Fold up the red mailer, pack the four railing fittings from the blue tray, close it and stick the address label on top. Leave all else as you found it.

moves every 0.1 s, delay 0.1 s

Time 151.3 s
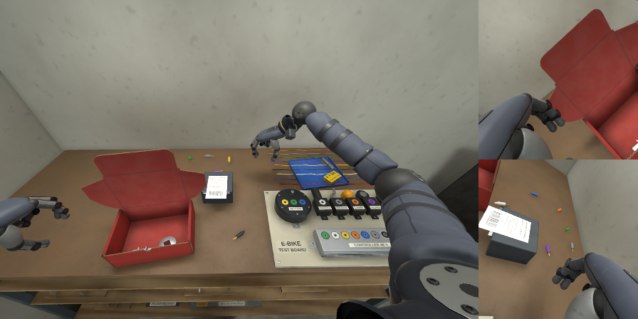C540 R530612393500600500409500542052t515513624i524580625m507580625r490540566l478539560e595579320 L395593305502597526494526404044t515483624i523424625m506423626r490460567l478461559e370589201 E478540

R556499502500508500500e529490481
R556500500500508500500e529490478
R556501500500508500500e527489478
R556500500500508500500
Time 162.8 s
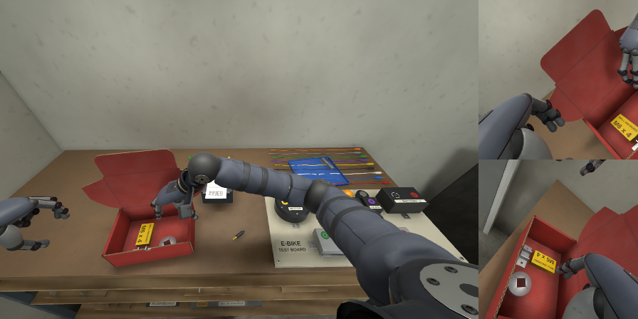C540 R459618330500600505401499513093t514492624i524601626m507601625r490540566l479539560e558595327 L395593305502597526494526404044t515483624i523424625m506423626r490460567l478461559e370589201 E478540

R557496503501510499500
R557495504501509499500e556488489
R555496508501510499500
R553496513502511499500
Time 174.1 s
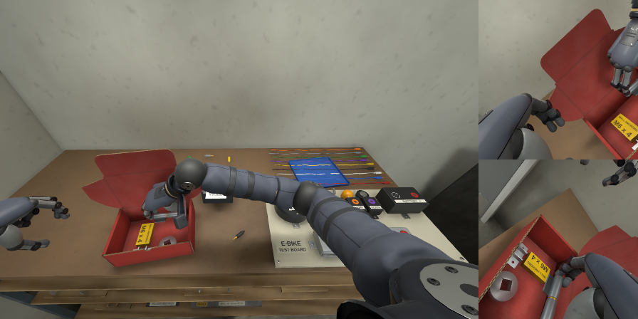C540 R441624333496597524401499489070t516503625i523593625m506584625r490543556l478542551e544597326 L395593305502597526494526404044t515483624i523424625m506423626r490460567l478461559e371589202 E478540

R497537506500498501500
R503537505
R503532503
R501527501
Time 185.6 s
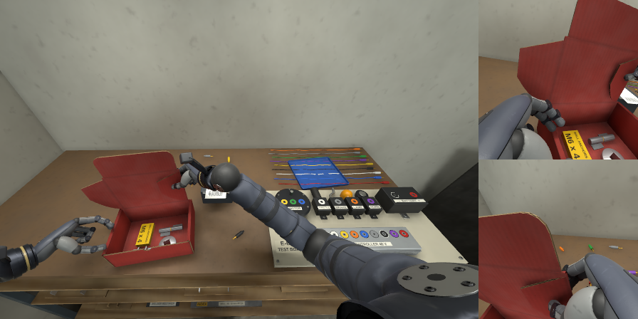C539 R448608351425565489484498599002t515541622i523558624m506558623r490543556l478542551e552620306 L399624318577561519516510402047t514483624i523424625m502418628r490460567l478461559e385613212 E478540

R497511499t500519492i499489496m500490496 L457470518496500499500t501500500m504505498
R497511499499500499500m500489496 L456471520496500500500m504505498
R496510499t500520491i498488496 L460477525496500500500
R496510499t500521490i498488495m499488495 L466483532
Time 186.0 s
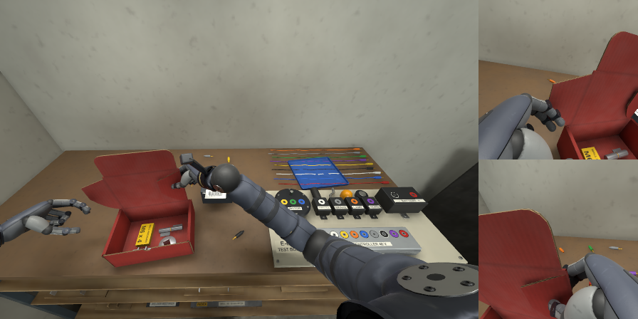C539 R447608351425565490484497599001t516542622i524558624m507558624r490543556l478542551e552621305 L382611326577562515516504401045t515483625i523424625m506423626r490460567l478461559e378603228 E478540

Rt500522489i497487495 L477492542
Rt500523488m499487494 L487500550
R497510499 L502506550499500500500
L515510544
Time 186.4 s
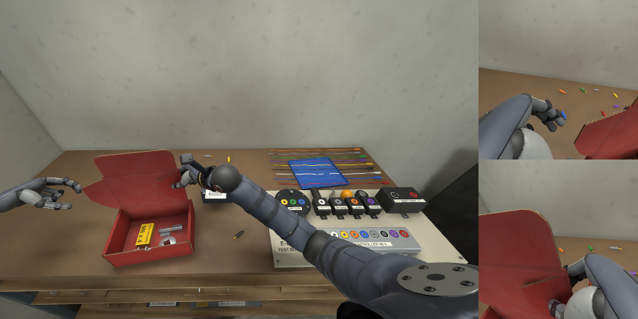C539 R447608351425565490484497599001t516542622i523558624m507557624r490543556l478542551e552621305 L374608344578561514516502401045t515483625i523424625m506423626r490460567l478461559e380594250 E478540

L521511523
L520510499
Rt500523489i498486494 L515507481
R496510498 L511504474
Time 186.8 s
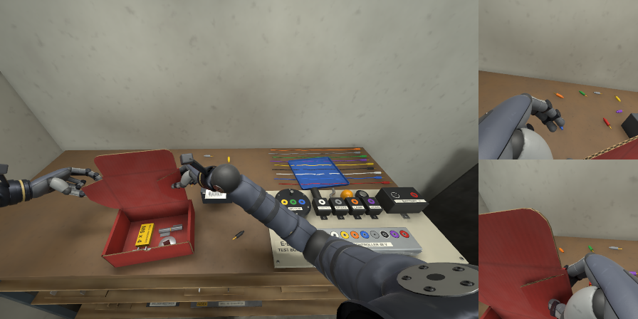C539 R448608351424565490484497599001t516542622i522558624m508557624r490543556l478542551e552621305 L383611350578562513516502401044t515483625i523424625m506423626r490460567l478461559e383599249 E478540

L511502473
L513502475
L518500481
L523498487t501502500
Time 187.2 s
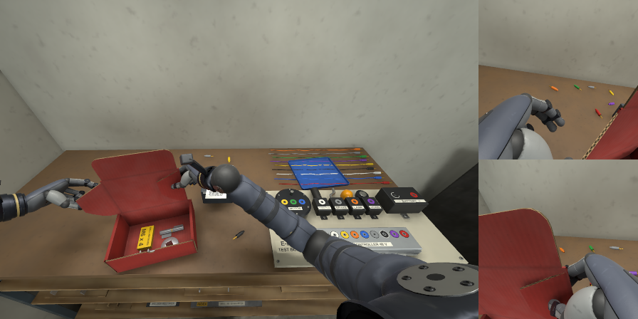C539 R447608351425565490484497599001t516542622i522558624m508558624r490543556l478542551e552621305 L388612339577562514516502401044t514482624i523424625m506423626r490460567l478461559e382605236 E478540

Rt499522490m497486493 L526497497
L526497506
L518498509
L508500506t502503500
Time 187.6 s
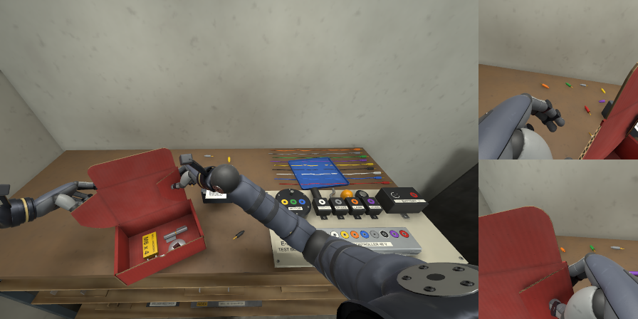C539 R447608351425565489483497599001t514543621i522558624m506559625r490543556l478542551e552621306 L399610338578562514516502401044t514482624i523424625m506423626r490460567l478461559e383607235 E478540

Rt500521490i499486494m499484491
L500501501
hold
Ri497487495 L489497494499495500500
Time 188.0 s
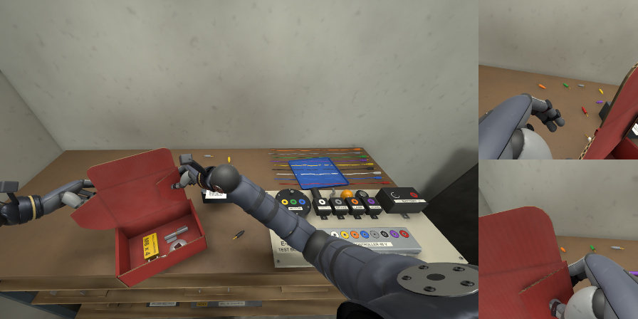C539 R447608350425565489483497599001t515542621i524557624m506559625r490543556l478542551e552621305 L400610338578561514516502401045t514483624i523424625m506423626r490460567l478461559e384607235 E478540

L474492485498488500500
L466488478497484500500
L467487476496483500500e485488463
L472487476496483500500
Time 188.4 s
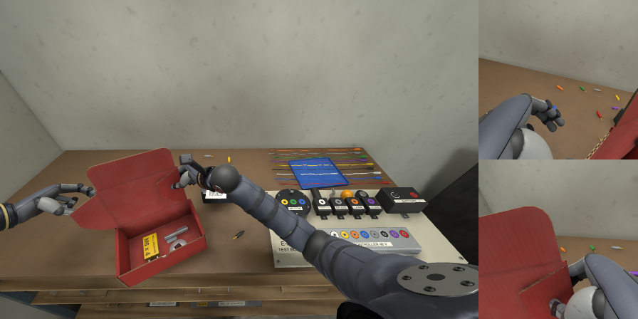C539 R447608351425565489483497599001t515543621i524558624m507559625r490543556l478542551e552621305 L387605330573562527536498407045t516483624i523424625m506423626r490460567l478461559e378604222 E478540

Rt500520491m499483491 L476487477497483501500
L488489477496484500500
L502492476496484500500t499499500i500501500m500503499
L512497479497485500500t499495500i500505500m500506499
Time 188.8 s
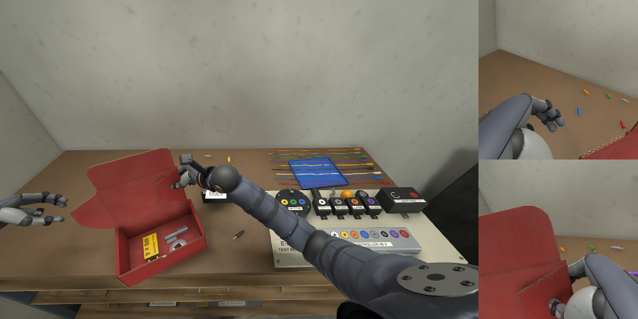C539 R447609351425565489483497599001t516542622i524558624m510559625r490543556l478542551e552621305 L382600320564565541558494419046t516484624i523424625m506424626r490460567l478461559e375599206 E478540

L516499485497487500500
L518504496498490500500t500495500i500505500m500504500
L518510507498493500500t500496500
Rt498520491i497487494m495483490 L519514513498496499500t500496500i500502500m500502500r500500499
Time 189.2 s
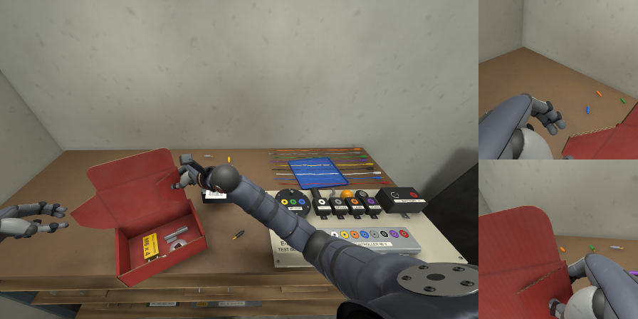C539 R447609351425565489484497599001t516542622i524558624m510559625r490543556l478542551e552621305 L389602317557566549570492429034t515478624i523430625m506430625r490460567l478461559e376600202 E478540

L519513514499497499500t500501500i501500500m500500501
L514510510500498500500t500499500
L506505505m500499500
Lt500499500
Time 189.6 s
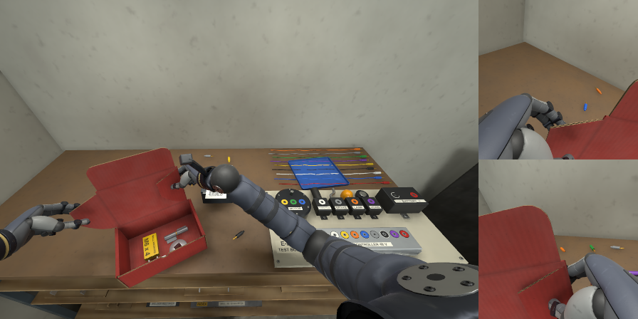C539 R447609351425565489484497599001t516542622i524558624m510559624r490543556l478542551e552621305 L395605321555566550572492432033t515477624i524430625m506430626r490460566l478461559e379604206 E478540

Li499500500
Rt499519491m495482489
hold
Rt499519492m498482490
Rm505484492 L499501502
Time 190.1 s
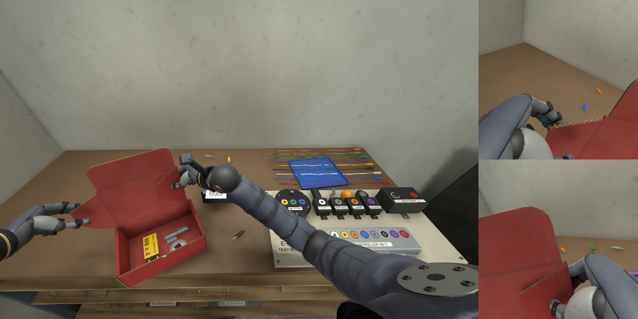C539 R447608351424565489483497599001t513542621i523557624m500559624r490543556l478542551e552621306 L395605321556566550572492431033t515477624i523430625m506429625r490460566l478461559e379604206 E478540

hold
hold
Rt498518492m497482490
hold
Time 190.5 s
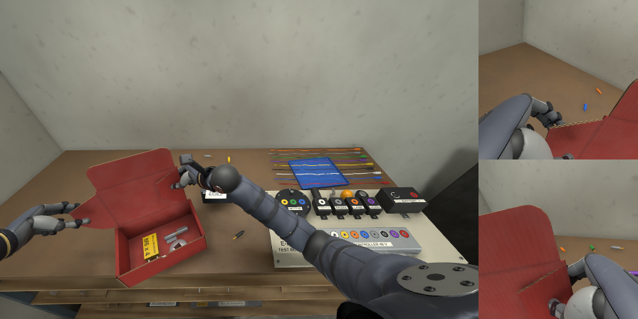C539 R447609351425565489483497599001t516542622i523558624m509559625r490543556l478542551e552621305 L395605321555566550572492431033t515477624i523430625m506429625r490460566l478461559e379604206 E478540

Lt500495500i500505500m500505500
Ri498487494m505484491 L500501502
Li500505500m500505500
Lt500496500i500505500m500505500
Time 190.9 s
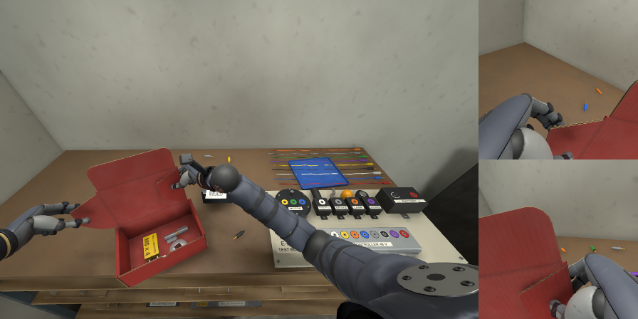C539 R447608351424565489483497599001t514542622i523557624m503559625r490543556l478542551e552621305 L395605321556566550572492431024t515473624i523434625m506434625r490460566l478461559e379604206 E478540

Rt497518492m501482490 Lt499496500i500505500m500505500
Li500505500m500505500
Lt500496500i500505500m501500500
Lt500496500i500505500m500499500
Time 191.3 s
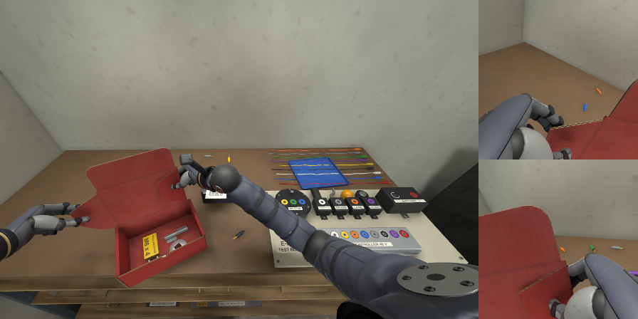C539 R447609351425565489483497599001t515542622i523557624m506559625r490543556l478542551e552621305 L395605321555566550572492431015t515469624i523440626m506439626r490460566l478461559e379604206 E478540

Lt500496500i500506500
Lt500496500i500500499
Lt500496500i500499499
Lt500496500
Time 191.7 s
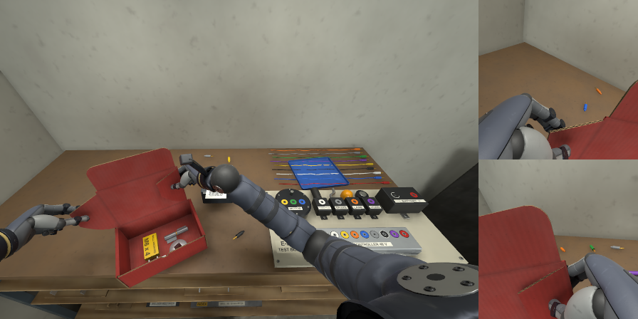C539 R447609351425565489483497599001t515542622i523557624m506559625r490543556l478542551e552621305 L395605321555566550572492431009t515464624i524442625m506437626r490460566l478461559e379604206 E478540

Lt500496500
Lt500496500
Lm500501500
Lt501492497i499504499m500505498r500500499
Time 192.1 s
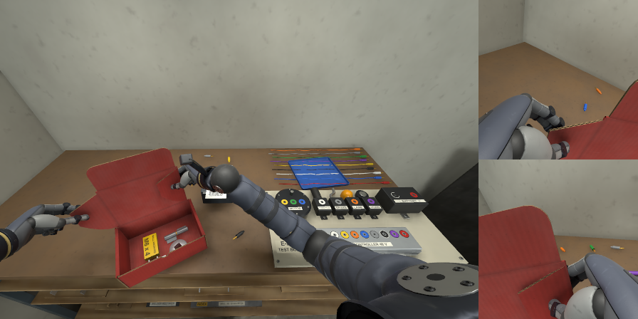C539 R447609351425565489484497599001t515542622i523557624m506559625r490543556l478542551e552621305 L395605321556566550572492431005t515459624i524441625m506437626r490460566l478461559e379604206 E478540

Lt502481491i498510496m500511495r500500497l501499498
Lt504472484i497516494m499515493
L500500500499498500500t504473484i497516493m499514493r500500497l501499497
L503500497499491500500t504474485r500500497
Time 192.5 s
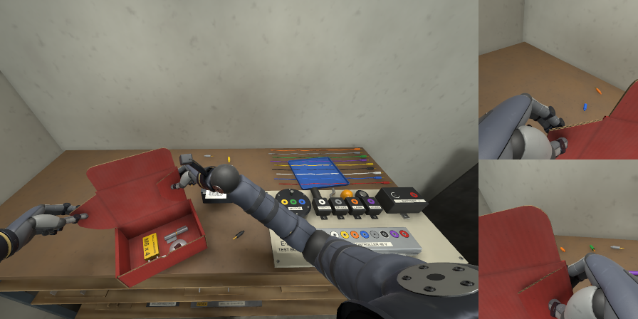C539 R447609351425565489483497599001t515542622i523557624m506559625r490543556l478542551e552621305 L395606321555566550572491432000t515454622i523443625m506441624r490460563l479460557e379605206 E478540

L506500495499485501500l500500498
L507500494499482502500m499514493r500500497l500500498
R500508501m499482489 L507500494498482502500i498516493l500500498
R499507501 L508500495498482501500r500499497l500499498
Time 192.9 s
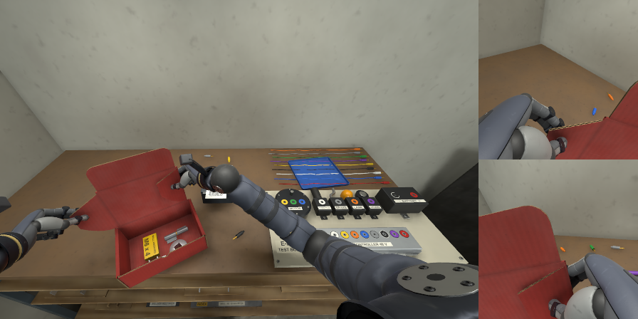C539 R447609350425565489483497599001t515542622i523557624m506559625r490543556l478542551e552621305 L397605319542568560586492449000t515454622i523443625m505441624r490460560l479460554e383610208 E478540

R499506501 L508500498500482501500
R499504501e501499502 L509500503502483503500r500499498l500499498
R499503500 L510501509503484504500
L512502514505485503500
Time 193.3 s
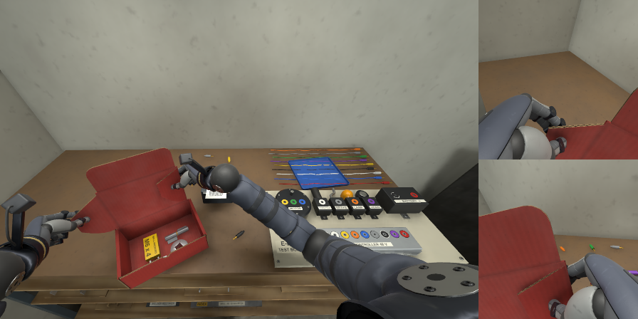C539 R447608351425565489484498599001t515542622i523557624m510558624r490543556l478542551e552620306 L399605319522568570596496474000t514454622i525444625m505440624r490459557l478459552e391617217 E478540

R499504498 L514503517505486503500t505475486m500516492r499499499l500499499
R498504497 L514504519505488502500e522512527
R497504496 L512504517505491501500m500514494r500499499e518509522
Rt498520491 L508503511503495500500e511505513
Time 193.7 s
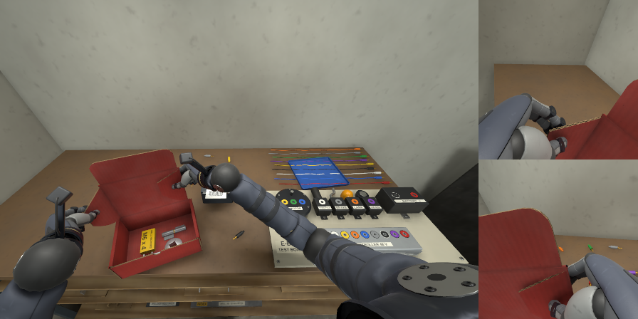C539 R448608351425566490484498599001t515541622i523557623m509557623r490543556l478542551e552620306 L403606325504563578600501494000t516454622i525442625m505442624r490458556l478458551e399623227 E478540

Li495518493m500512495r500499499
hold
hold
L506501501t502482492i498512495m500507497
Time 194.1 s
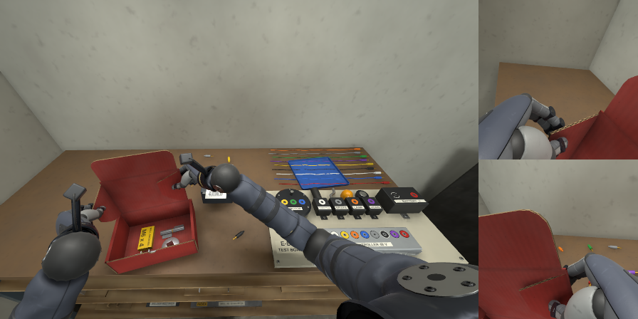C539 R448608350425566490484498599001t515541622i523557623m509557623r490543556l478542551e552620306 L404606326501561579600501498000t516454622i523442625m506443624r490457556l478458551e400623228 E478540

R497504496500499500500 L511501500t501496498i500503499m500502499
R499503493505498501500 L512503495500506501500t500501500i501499500m500499500
R502503489511498503500 L510506490500510503500t500499500i501501500
R503504486514498503500 L508509487501514504500t499500499i500500499m500498500
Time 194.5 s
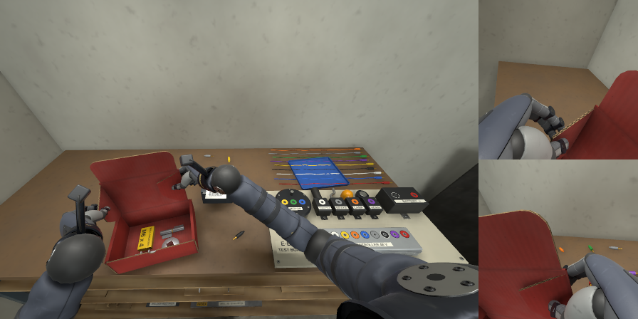C540 R448608349424565492483492598001t515541622i523556623m509557623r490543556l478542551e555622303 L407606324504561579600502494002t516457623i524439626m506442624r490457555l478458551e400624224 E478540

R503505486514497503500 L507511487502517505500t500499499i500503499m500499500
R502505487512497503500 L507512488502519505500t499508500i499497499m500493501r500501502l500501501e475482456
R502506488510497502500 L507512488501520505500t499509500i499499499m500494501r500500503l500500502
R502507488508497501500 L505513488501520505500t498520500i499492498m500486501r500501503l501502504
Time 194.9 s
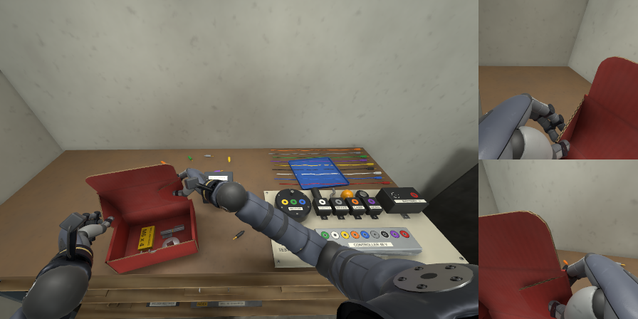C539 R450609344422562502481473594001t515541622i523556623m509557623r490543556l478542551e561625297 L411610319519560578595510470012t516462623i524433626m506438624r490458557l478458551e391617206 E478540

R502508488507497501500 L503513488502519505500t498514500i500499498m500495500r500501506l501502506
R502509489506497501500 L501513488502519505500t499515500i500492498m500490500r500501504l500501503
R501510489505498500500 L501513488502518505500t500506501i500494500m500496501l500500503
R501510490505499500500t499522490i499490496m496483490 L501513490502514504500t500502501r500500502l500500502
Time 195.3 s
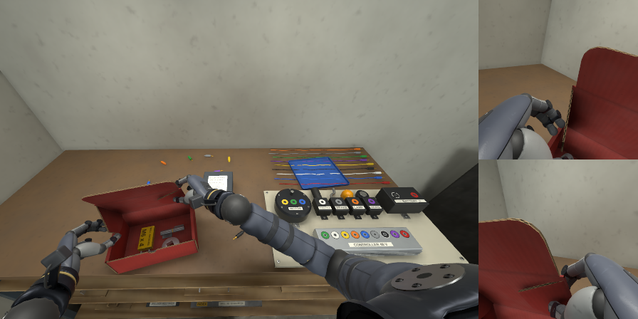C539 R451611340421560505477463590001t514540623i523556623m509557623r490543556l478542551e565627293 L412616313535560572582518445040t514480624i524424624m506427625r490459562l478460557e382603191 E478540

R502511489505499501500 L501513492501509502500
R502513490505500501500 L501513495r500500502
R502514492505500501500t503523490i498493497m501485492 L501512496i500501500m500500499r500500502e503500494
R502512496 L502508498i500502501l501501501
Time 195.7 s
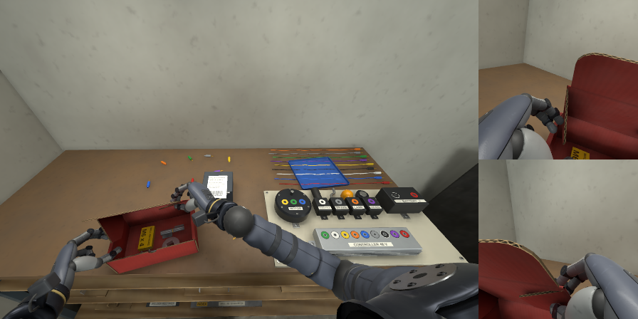C539 R452614336419558510478454586001t511539623i524553622m504558623r490543556l478542551e567629286 L413621309541560568575520437043t515481624i523421625m506425626r490459564l478460558e382600186 E478540

hold
Rt503524489m496482490 Li501503500
Li501503500
R499505500 L498499500499501500500i501504500
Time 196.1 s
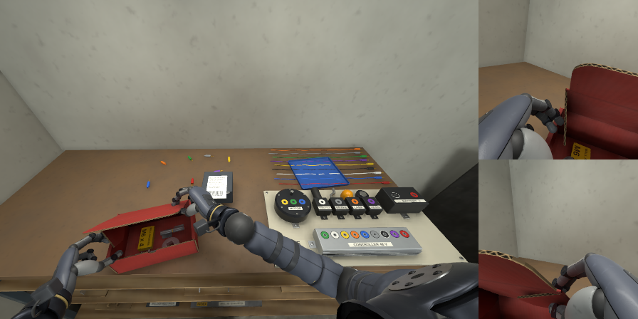C539 R452615335419557511478453585001t512539623i523554622m508558623r490543556l478542551e567630285 L413623309541560568575520437043t515481624i523421625m506425625r490459565l479461559e382600186 E478540

R500509498501500500500t505524489m498483491 L488496494495502498500
R501512496502500500500 L477491488490502497500t500496500i500505500m500503500
R501513495503500500500 L473483490489501497500t500488500i500511500m500511501
R500511495503500500500m495481489 L474476498491499499500t500488500i500499500m500511501
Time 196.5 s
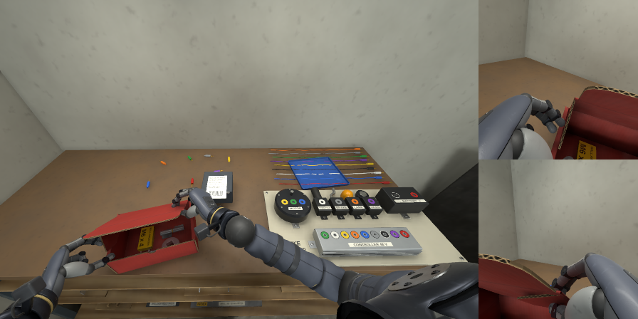C539 R452616334418556513478449584001t513539623i523554622m510558623r490543556l478542551e568631281 L407620305545565561574512434037t515479625i524426626m506427625r490459565l479461559e372582185 E478540

L477467510494496501500t500489500m500512500
R499507500t506525488 L480461518496494504500t501497499i500505499m500502499
Rt509525488i499495498m498482490 L485461520497495504500t502488496i499515498m500505497r500500498l500500498
L492465519497497502500t500497500i500507500m500504500r500501501l500500501
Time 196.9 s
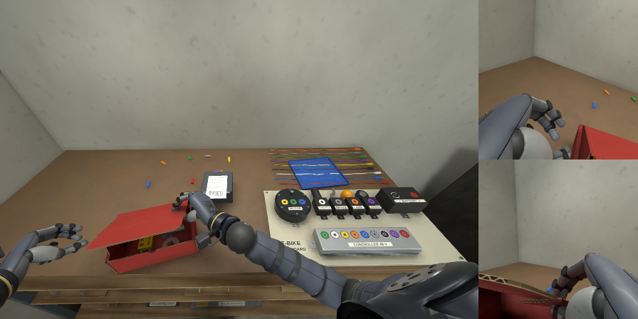C539 R452617333418555515479446582002t510539623i523552622m506559623r490543556l478542551e568631279 L397605309539571559578509438018t515467624i524430625m506438625r490459565l479461559e367575192 E478540

L508475513497503497500t500500501i500509501m500503501l500500501
L524486507496509493500t499502502i500502501m500502501l500500501
L533492503496512491500i500506500
Rt510526488m500482491 L537494502496513489500t501491497i499505498m500505498r500499499l500500499
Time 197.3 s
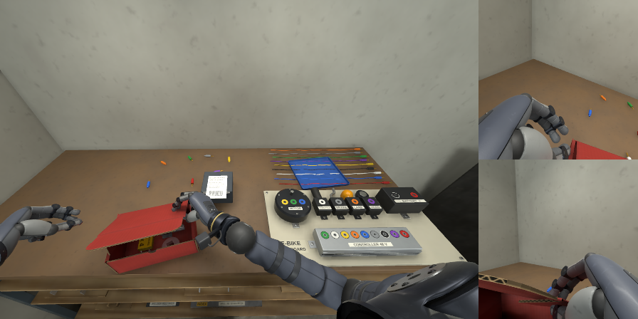C539 R452617333418555515478446581002t510539623i523553622m505559623r490543556l478542551e568631279 L403596313547572552573501432008t515464624i524440626m506442625r490460566l479461560e367579200 E478540

L538496501496513488500t500499500i500502500m500500501r500499500l501500500
L538496502496513489500t500502500m500499500
Rt511527488m503484493 L538496502496514489500m500498501
L538496502496514489500
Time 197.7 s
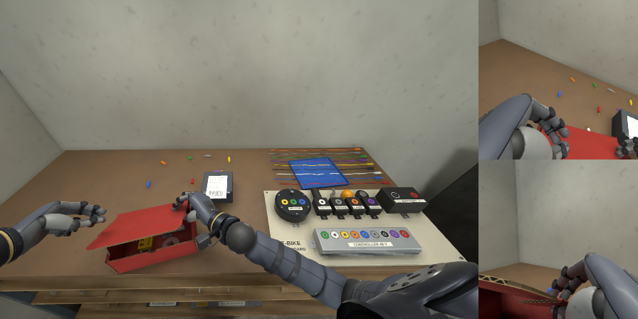C539 R452617333418555515478446581003t509538623i522552622m502560624r490543556l478542551e568631279 L420594313567565537558486420005t515462624i523442626m506443625r490459566l479461560e368584208 E478540

Ri500496499m502483492 L538496502496513489500
Rt508526488i499495498m500480490 L538497502496513489500
L539498503496512489500
L541500505496511490500
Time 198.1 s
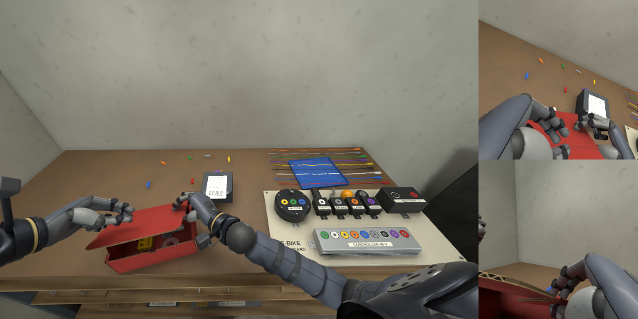C539 R452618333418555515478446581002t512539623i523553622m504560624r490543556l478542551e568631279 L438592312582554518537473411007t515464624i524442626m506443625r490459566l479461560e371592219 E478540

L543503509497508493500
L543505512498505496500
L528504508
L509502504
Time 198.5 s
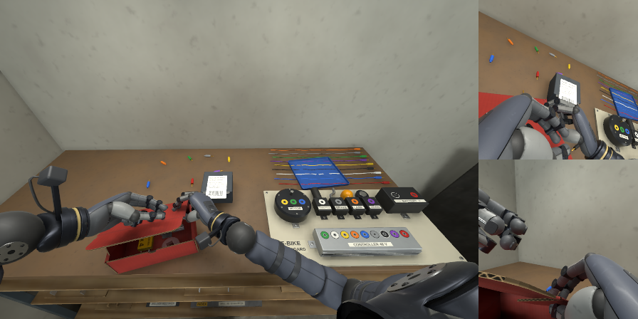C539 R452618333418555515479446582003t512539623i523553622m505560624r490543556l478542551e568631279 L456592315588547506525466409007t515464624i524442626m506443625r490459566l479461560e377599232 E478540

hold
hold
hold
hold
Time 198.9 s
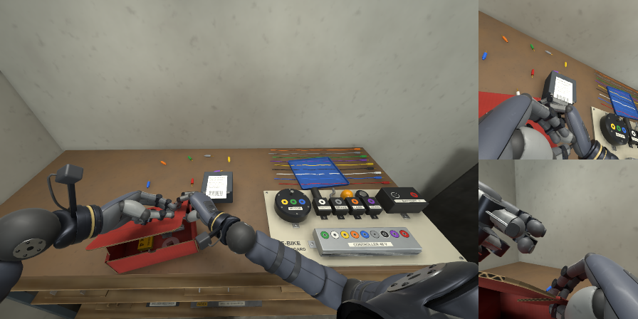C539 R452618333418555515479446582003t512539623i523553622m505560624r490543556l478542551e568631279 L457593315588547507525466409007t515464624i524442626m506443625r490459566l479461560e377599232 E478540

L501511493502501500500
L503520486505501501500
L503520485510500503500
Rt509526487i499496498m500480489 L502515489514500504500
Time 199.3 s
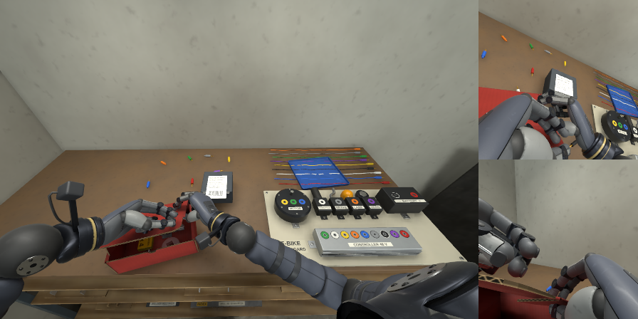C539 R452618333418555515478447582003t512538623i523553622m505560624r490543556l478542551e568631279 L458599311587548510525474407007t515464624i524442626m506443625r490459566l479461560e377602224 E478540

L502513492516500504500l499500500e501504472
L501513493516500504500
Rt508528486i500497499m498479488 L501513494517500504500
L501513495517500504500
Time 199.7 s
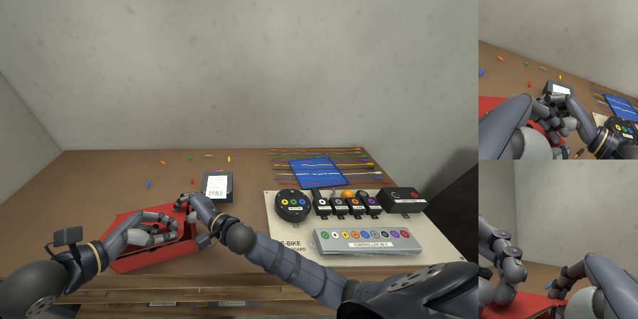C540 R452619333418556514478447582003t512537623i523552622m507560624r490543556l478542551e568631278 L459603308584550522526500403007t515464624i524442626m506443625r490459566l479461559e378604212 E478540

R500499500 L501514496517500504500
Rt513529487i500500501m500481490 L501515498517499504500
L500516500517499504500
Rt513530486i500501500m499480489 L500516501517500504500
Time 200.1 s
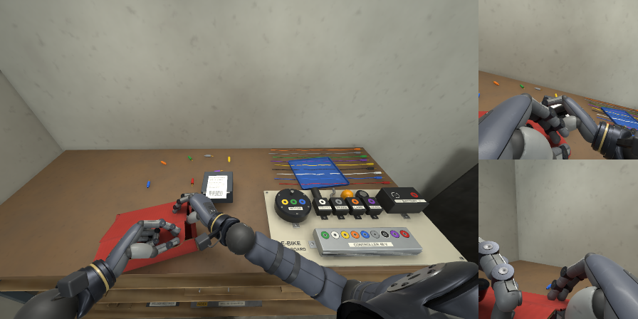C540 R452620333418556514478447582003t513537623i523552623m510559624r490543556l478542551e568632278 L459608307580549535525526407007t516464624i524442626m506443625r490459566l479461559e382608202 E478540

Rt510529486i499498499m494479487 L499516501517500504500
L499516502517500503500
Rt512528487m496479488 L499516504516500503500
L499517506516501503500
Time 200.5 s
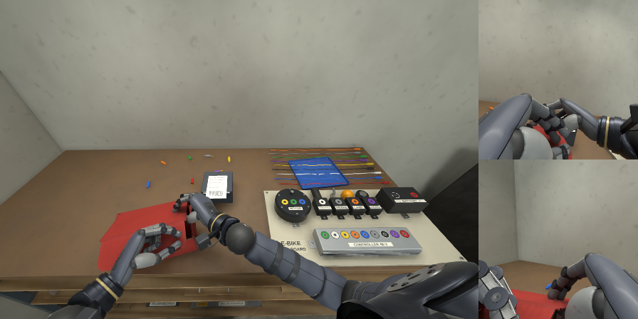C539 R452619333418556515479447582003t511538623i523552622m508559624r490543556l478542551e568632278 L459612308576544547522551417007t516464624i524442626m506443625r490459566l480461559e388612196 E478540

Rt513529486m497480489 L498516507517501503500l498499502
L498515507517501503500
L498513508517501503500
Rt515529485m499480489 L498512510517501503500
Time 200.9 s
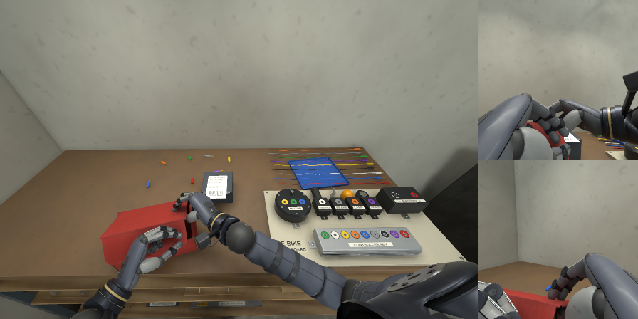C539 R452619333418555515479446582003t510538623i523552623m506560624r490543556l478542551e568631279 L458617310574535558518572433007t516464624i524442626m506443625r490459566l479461560e392616196 E478540

L498511511516501504500
Rm500481490 L498511510515501504500l499500500
Rt516529486m501482492 L499508507510501502500
Rm503483492 L500504505l499501500
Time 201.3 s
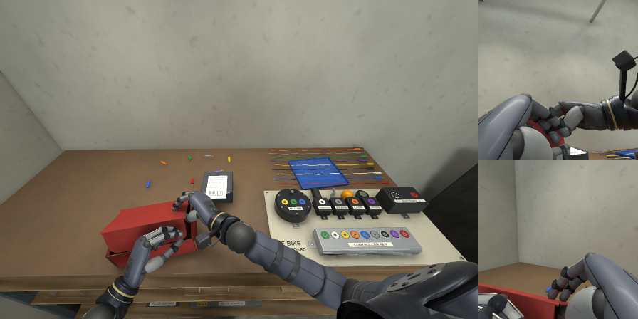C539 R452618333418555515479446581004t509538623i523552622m501561624r490543556l478542551e568631279 L457620313572527564513586450007t516464624i524442626m506443625r490459566l478460560e396620199 E478540

Rt509530485i499493497m505484493
hold
Rt505528486i498491496m500482493
hold
